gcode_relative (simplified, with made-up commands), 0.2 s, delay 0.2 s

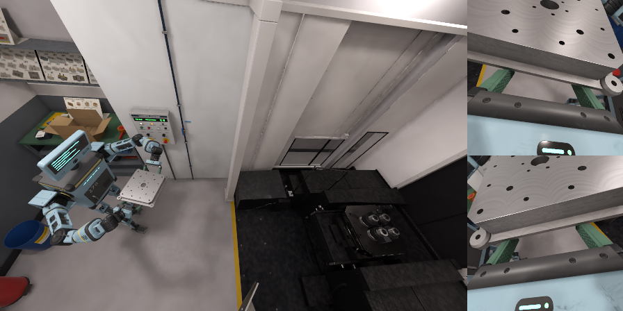R 574 -146 1300, 3 86 -51, 100 -4 -1, 110. L 573 99 1298, 4 -86 -51, -100 -4 -1, 110. Base. Camera 1246 -476 2476, -3 63 -78, 98 17 11

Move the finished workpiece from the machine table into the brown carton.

T2 G91 G1 X0.0 Y0.0 Z0.0 A0.0 B0.0 C0.0 S110.0
M100 (base) -64.2 0.0 0.1
